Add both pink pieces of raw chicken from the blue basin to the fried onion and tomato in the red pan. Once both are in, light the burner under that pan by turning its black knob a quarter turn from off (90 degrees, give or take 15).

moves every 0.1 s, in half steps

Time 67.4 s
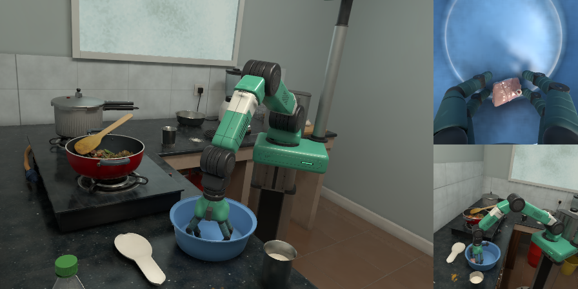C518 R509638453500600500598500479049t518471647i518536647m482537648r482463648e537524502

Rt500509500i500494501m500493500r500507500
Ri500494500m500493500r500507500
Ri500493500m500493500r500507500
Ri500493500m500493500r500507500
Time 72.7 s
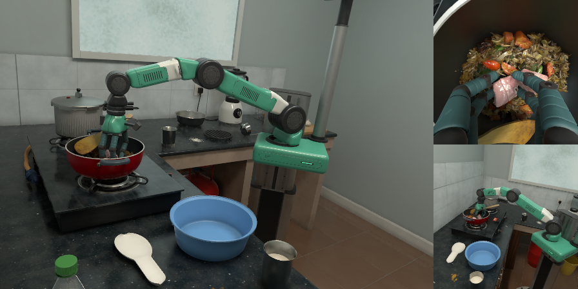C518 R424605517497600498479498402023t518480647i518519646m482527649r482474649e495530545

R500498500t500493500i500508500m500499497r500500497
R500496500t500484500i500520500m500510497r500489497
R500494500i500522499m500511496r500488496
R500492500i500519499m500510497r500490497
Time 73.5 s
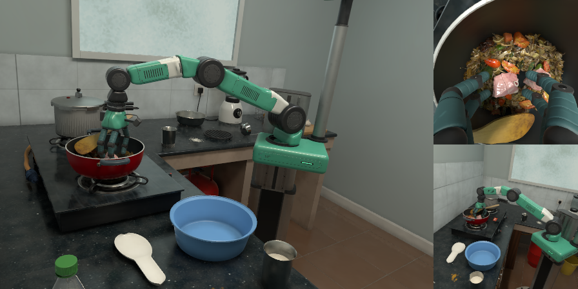C518 R424600517496600498479497402061t518464647i518541647m482537646r482463646e496528546

R503416499494500513500i500495500
R505406503494500515500
R522422517502500518500
R541450533510500521500
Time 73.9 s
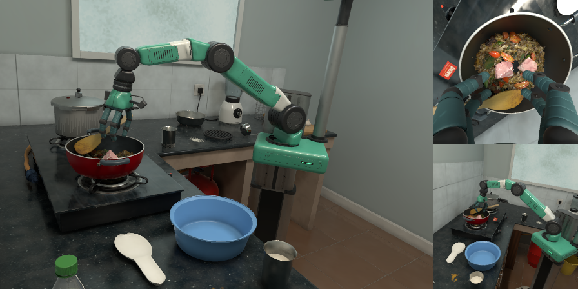C518 R425583519485599496480493402056t518464647i518537647m482536647r482464647e504513548

R553468543513498523500
R559484548512496525500
R565500554511496527500
R571510559510494528500
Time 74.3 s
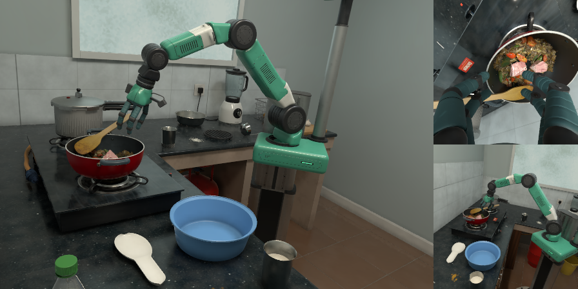C518 R436579528468595504483498402056t518464647i518536647m482536647r482464647e521493553

R577514565506490531500
R582516568500484529500
R581522570489480524500
R579528569480478518500
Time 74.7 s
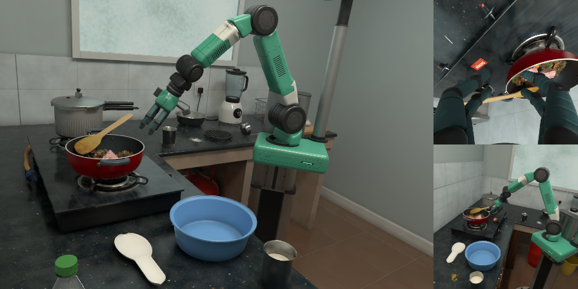C518 R451582542449586499493494400056t518464647i518536647m482536647r482464647e539480563

R574540565475478512500
R564552558472478505500
R551564549470472499500
R540572537470468491500
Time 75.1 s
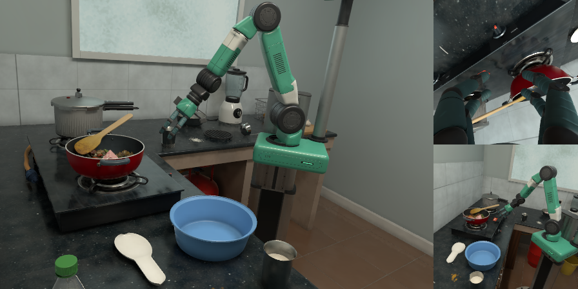C518 R465591553446580474511476404056t518464647i518536647m482536647r482464647e540478574

R527576528471464485500
R515576520473460479500
R505574513475458473500
R499574509477456470500
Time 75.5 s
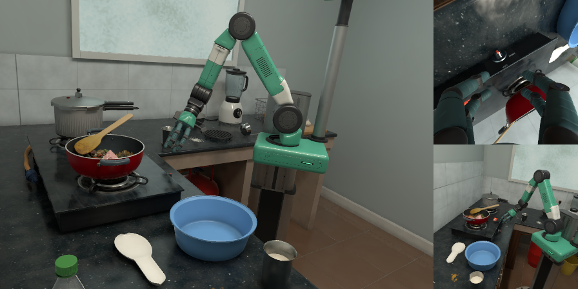C518 R469606557468578446530454416056t518464647i518536647m482536647r482464647e522489586

R493572503480456469500
R490568500483458469500
R489558498487464469500
R491548499491472474500
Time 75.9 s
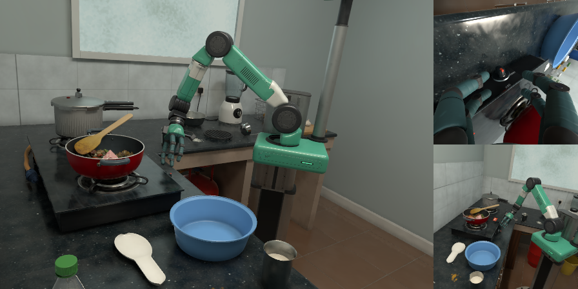C518 R468620557503573432540436434056t518464647i518536647m482536647r482464647e503508593

R496530499496482485500
R498516499498492492500
R501504498499496497500
R500502500
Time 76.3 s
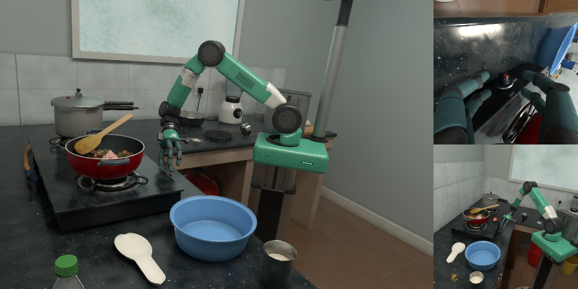C518 R468624557515571431540432439056t518464647i518536647m482536647r482464647e498515593

hold
hold
R499502497
R503520485
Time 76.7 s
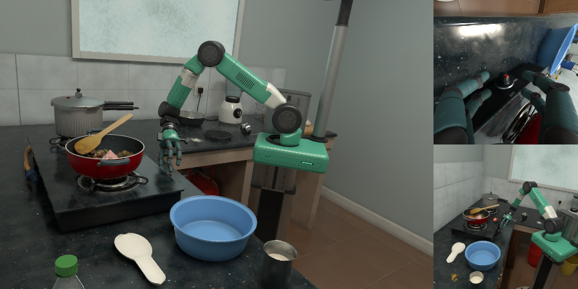C518 R468625556514571431540432439056t518464647i518536647m482536647r482464647e498516593

R505538472
R507542468
R505534472
R504518483
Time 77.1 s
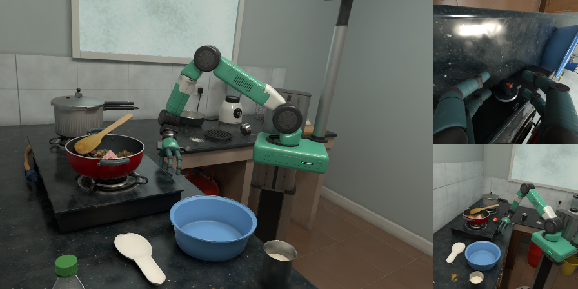C518 R469632550515571431540432439056t518464647i518536647m482536647r482464647e495520590

R502508494
hold
hold
hold
Rt500512500i500488500m500488500r500512500
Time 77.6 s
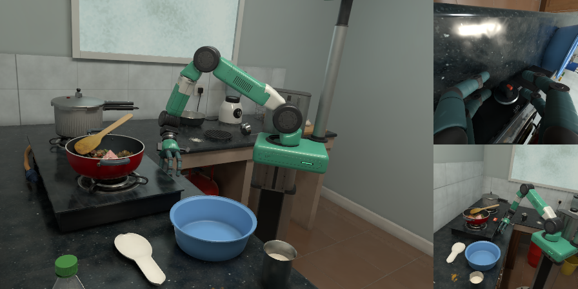C518 R469633550515571431540432439055t518465647i518536647m482536647r482464647e494521589

hold
Rt500507500i500492500m500492500r500507500
Rt500503498i500493498m500491497r500508497
Rt500510496i500484494m500479493r500520493
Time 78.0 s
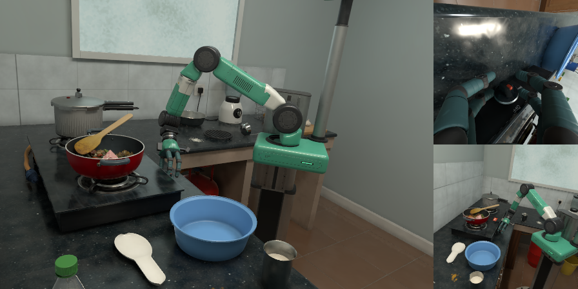C518 R469633550515571431540432439032t518476646i518524646m482530647r482471647e494521589

Rt500516493i500476490m500470489r500529489
Rt500515494i500478491m500468488r500531488
Rt500507497i500490496m500470489r500529489
Rt500498501i500503502m500475492r500524492
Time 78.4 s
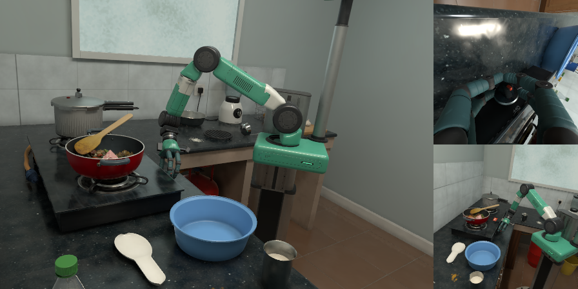C518 R470633550515571431540432439000t518490640i518503638m482528646r482472646e494521589

Rt500487507i500520509m500494501r500506501
Rt500487506m500492500r500507501
Rt500491504m500491500r500508500
Rm500489499r500510499
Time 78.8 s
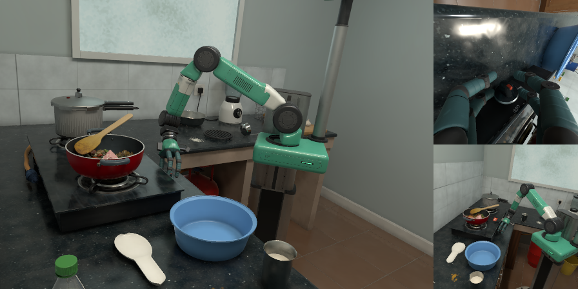C518 R469632550514571431540432439029t518477647i518522646m482530648r482471648e494521589

Rm500487498r500511498
Rm500486497r500512498
Rm500485496r500513497
R499500497507502505500m500484496r500514497
R499500497515502510500m500483496r500515497
R499500494523500516500m500482495r500516496
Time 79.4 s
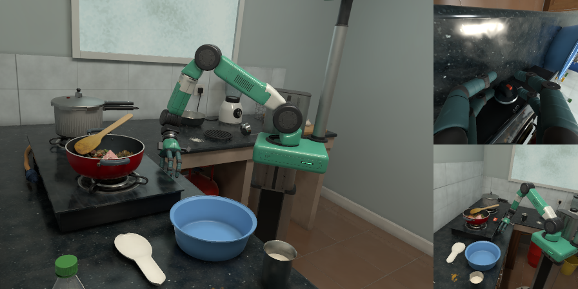C518 R470632550512574434542436436030t518477647i518523647m482529648r482471648e496518588

R499500494529500518500m500481495r500517495
R499498494532500520500m500480495r500518495
R497498493534500521500m500479494r500519494
R497500493534498521500m500478494r500520494
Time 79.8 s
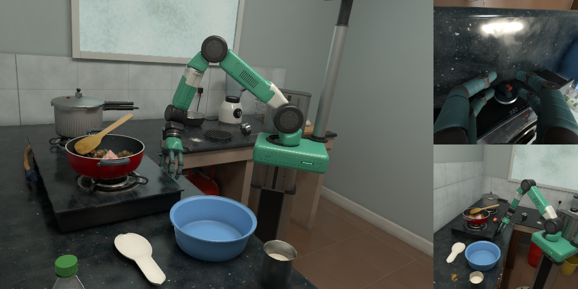C518 R470632550501587451549456425030t518477647i518523647m482529648r482471648e501509580

R499500494535498519500m500477493r500521493
R499500494535500519500m500476493r500522493
R499500494535500519500m500475493r500523492
R499500494535500519500m500475492r500524492
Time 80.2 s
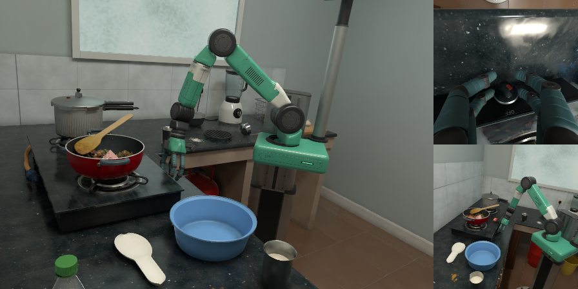C518 R470632550490595472554482418030t518477647i518523647m482528647r482472648e506503571

R499500494535500519500m500474492r500525491
R497502493534500521500m500473492
R498502492533500523500m500472491r500526490
R499502494533500523500m500471491r500527490
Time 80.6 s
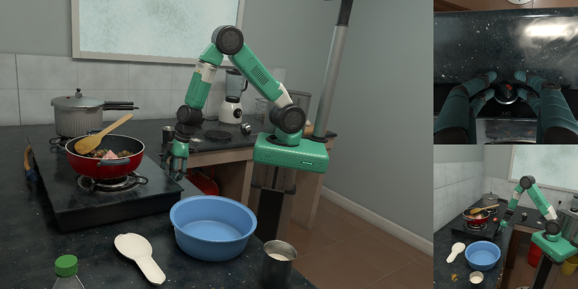C518 R470632550476597494554508416030t518477647i518523647m482528647r482471648e511501560

R499502494533500523500m500470490r500528489
R499502494533500523500m500469490r500529489
R499504494532498524500m500469489r500530489
R499504494532498524500m500468489r500530488
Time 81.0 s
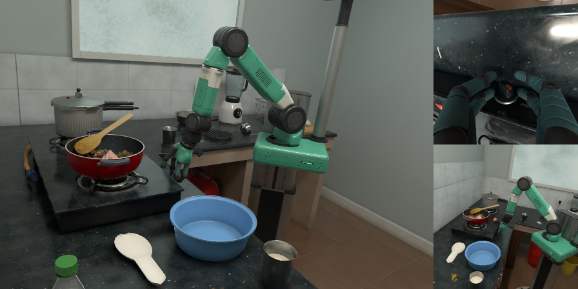C518 R470632550462591515551534421030t518477647i518523647m482528647r482472647e513502549

R499504494532498524500m500467488r500531488
R499504494532500524500m500466488r500532487
R499504494532500524500m500465487r500533487
R496504495533498523500r500534486
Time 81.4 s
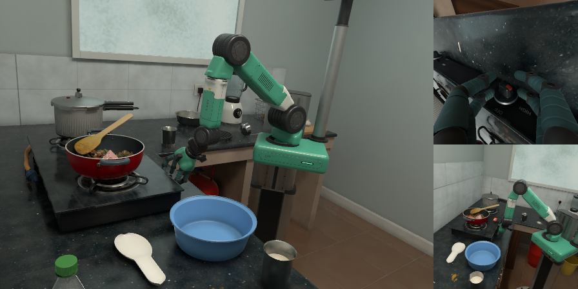C518 R470632550448579533544558432030t518477647i518523647m482528647r482472647e514509536

R496504495533498523500m500464486
R496504495533498523500r500535485
R496504495531500521500m500463485r500536485
R496504495526500518500m500462485r500537484
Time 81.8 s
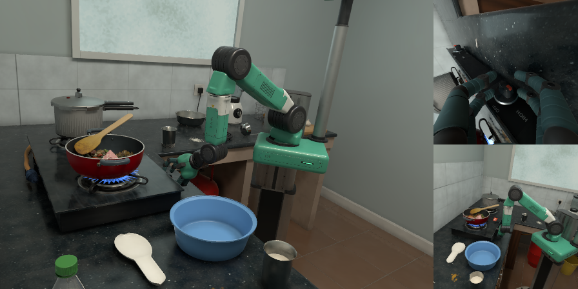C518 R470633550438561548535577447030t518477647i518523647m482528647r482472647e514519524

R496502495520500514500m500461484
Rr500538483
Rr500539483
Rr500540482
Rm500460483
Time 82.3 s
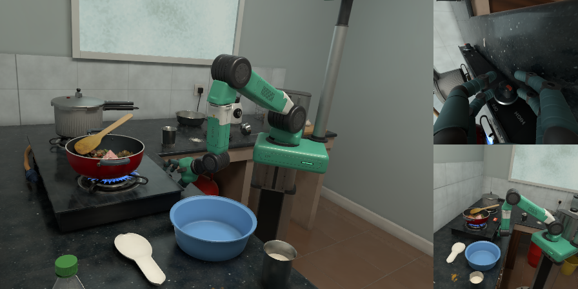C518 R470633550435554553530583454030t518477647i518523647m482528647r482472647e515523519

hold
Rt500487500i500513500m500472488r500529487
R498498496t500477500i500523500m500483493r500518492
R499498494m500486494r500515493
R500496493m500489495r500511494
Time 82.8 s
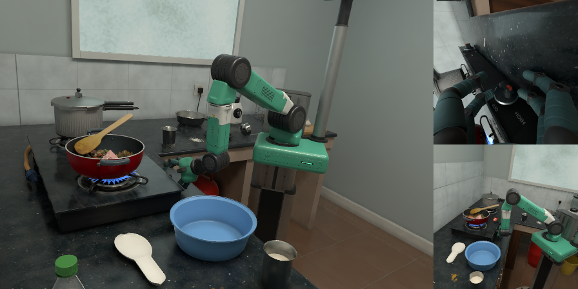C518 R470632550435554554530583454066t518458647i518540647m482529646r482472646e515523519

R503494492i500507500m500492496r500508496
R504494491501498503500i500507500m500494497r500504498
R507494490i500506500m500497499r500500499
R510490490m500501500r500496501
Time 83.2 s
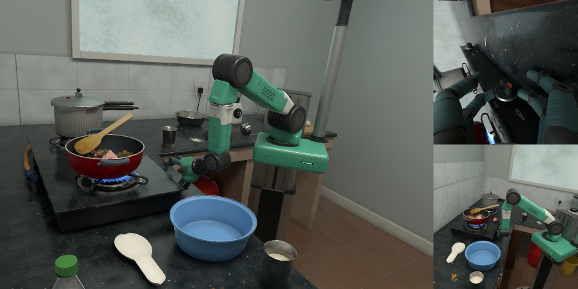C518 R471631548434553553530584454075t518454647i518545647m482529644r482473644e516523518

R513480487500500500500i500504499m500505501r500492501
R522468481i500500499m500510502r500485503
R530450481495500497500i500498500m500514502r500485502
R531430487487500491500m500512501r500489501
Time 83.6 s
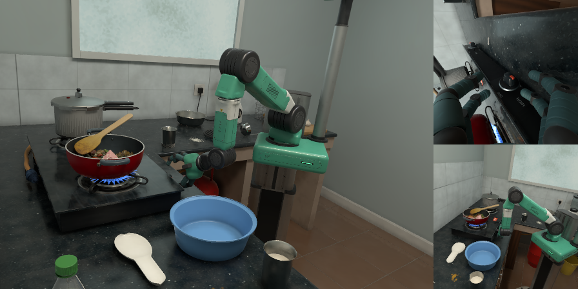C518 R475625545434554553530583453077t518454647i518548646m482538646r482460646e522516518

R527418496480500486500m500508500r500494500
R522418503477500484500m500504500
R517430504477500484500
R512444503482500488500
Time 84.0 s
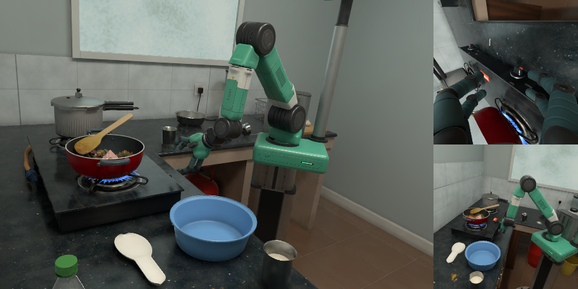C518 R480609544440567543538572442076t518454647i518546647m482545646r482455646e533495533

R506464502488502492500
R502484501
R500498500498500499500
hold
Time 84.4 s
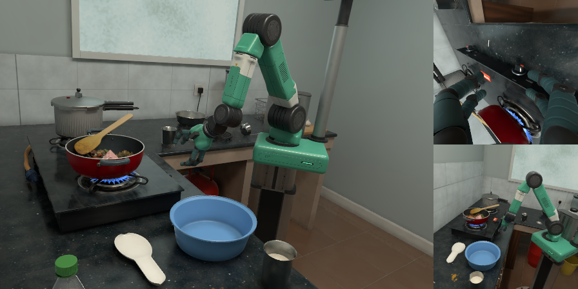C518 R481605545443572540541567438076t518454647i518546647m482546647r482455646e537489538

R500500500
hold
hold
hold
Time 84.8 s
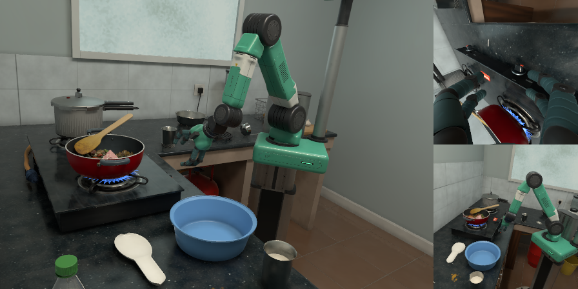C518 R481605545443572539541567438076t518454647i518546647m482546647r482455646e537489538

hold
hold
hold
hold
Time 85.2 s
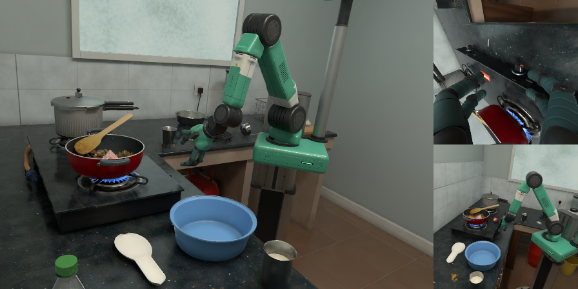C518 R481605545443572539541567438076t518454647i518546647m482546647r482455646e537489538

done
